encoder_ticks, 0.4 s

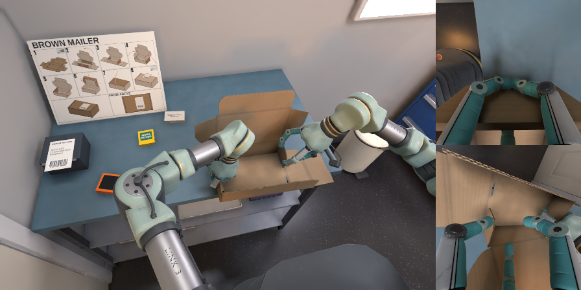R joints 70 35 -59 104 -128 102 135, 521 -86 907, 12 45 -88, 21 86 47, 60, tips 0 -38 147, 33 19 147, -32 21 147. L joints 86 25 -96 92 -136 112 59, 526 149 811, 2 19 -98, 88 46 11, 6, tips 0 13 144, 7 3 141, -9 -7 139. Torso joints 286. Base. Camera 157 259 1544, 57 -16 -81, -22 -97 4
2847,2451,1378,3229,596,3211,3582,60,0,-38,147,33,19,147,-32,21,147,3029,2336,951,3093,506,3318,2722,6,0,13,144,7,3,141,-9,-7,139,286,0,0,2048

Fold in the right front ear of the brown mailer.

2782,2645,1426,3369,714,3206,3435,60,0,-38,147,33,19,147,-33,19,147,3025,2325,935,3081,501,3324,2720,3,0,-4,134,-13,8,127,8,4,131,286,0,0,2048
